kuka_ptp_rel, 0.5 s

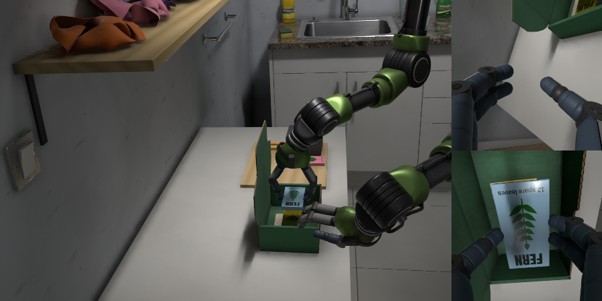R joints -33 4 85 -33 -63 -123, 487 -23 105, 0 0 -100, -96 27 0, 51, tips 0 -36 145, 12 32 147, -12 32 146. L joints 35 5 86 33 -106 -62, 507 294 201, 59 -71 -39, -60 -6 -80, 31, tips 0 25 145, 12 -24 147, -12 -24 147. Torso joints 767. Base. Camera 719 1266 822, -4 -91 -40, -99 8 -8

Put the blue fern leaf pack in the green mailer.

R: PTP_REL {A1 0.30, A2 2.48, A3 -11.93, A4 -3.33, A5 7.97, A6 6.08}
R: GRIP(35.6)
R: SET_thumb({thumb_x 0.0, thumb_y -1.6, thumb_z 0.2})
L: PTP_REL {A1 0.04, A2 -0.07, A3 0.10, A4 0.01, A5 -0.03, A6 -0.03}
L: GRIP(31.6)
